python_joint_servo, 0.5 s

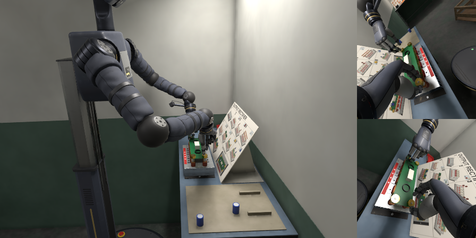R joints 43 34 -72 96 66 -49 -25, 451 -32 979, 0 0 -100, 21 98 0, 30, tips 15 25 124, 24 69 125, 6 69 125, -10 40 66, -21 39 59. L joints 23 54 -54 105 79 -50 -53, 391 184 956, 1 0 -100, -13 99 0, 17, tips 16 -31 124, 24 -64 126, 6 -62 125, -10 -41 57, -21 -41 52. Torso joints 923. Base. Camera 370 -1039 1475, -3 95 -32, 100 2 -4
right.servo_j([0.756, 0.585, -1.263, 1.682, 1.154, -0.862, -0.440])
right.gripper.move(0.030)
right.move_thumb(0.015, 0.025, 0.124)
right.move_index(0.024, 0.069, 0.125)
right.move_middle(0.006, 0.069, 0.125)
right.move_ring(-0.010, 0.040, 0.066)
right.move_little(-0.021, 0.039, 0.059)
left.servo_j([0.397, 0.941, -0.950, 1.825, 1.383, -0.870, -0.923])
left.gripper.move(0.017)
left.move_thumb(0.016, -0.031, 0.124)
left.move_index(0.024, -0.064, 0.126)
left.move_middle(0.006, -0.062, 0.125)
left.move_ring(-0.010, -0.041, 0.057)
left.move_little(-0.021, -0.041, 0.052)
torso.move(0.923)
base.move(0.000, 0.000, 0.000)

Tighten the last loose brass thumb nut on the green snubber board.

right.servo_j([0.763, 0.576, -1.269, 1.653, 1.199, -0.863, -0.512])
right.move_thumb(0.015, 0.024, 0.124)
right.move_ring(-0.010, 0.040, 0.065)
left.servo_j([0.697, 0.710, -1.131, 1.521, 1.583, -1.498, -1.828])
left.gripper.move(0.003)
left.move_thumb(0.016, -0.045, 0.120)
left.move_index(0.022, -0.055, 0.123)
left.move_middle(0.006, -0.054, 0.122)
left.move_ring(-0.010, -0.042, 0.056)
left.move_little(-0.021, -0.042, 0.051)
base.move(0.000, 0.000, 0.001)
